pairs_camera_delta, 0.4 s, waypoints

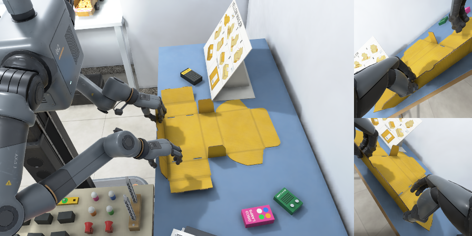R -44 146 1046, 16 64 75, 90 -41 15, 58, tips 17 9 124, 27 84 125, 6 84 125, -16 84 121. L -76 5 1213, 27 66 70, -96 24 15, 0, tips 17 -38 123, 24 -52 124, 6 -52 124, -13 -51 121. Base. Camera 932, -8 -68 -72

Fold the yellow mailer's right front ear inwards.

R: position x=+32 y=+12 z=+18 rotation rx=+0.0 ry=-0.9 rz=-1.5 thumb thumb_x=+0 thumb_y=-1 thumb_z=+0 index index_x=+0 index_y=+0 index_z=+0 middle middle_x=+0 middle_y=+0 middle_z=+0 ring ring_x=+0 ring_y=+0 ring_z=+0 | L: position x=+1 y=+4 z=+4 rotation rx=+0.0 ry=-0.3 rz=+0.1 thumb thumb_x=+3 thumb_y=-25 thumb_z=-11 index index_x=-1 index_y=+14 index_z=-6 middle middle_x=+0 middle_y=+7 middle_z=-3 ring ring_x=+0 ring_y=+5 ring_z=-2 | base forward=+0 left=+0 turn_left=+0.0
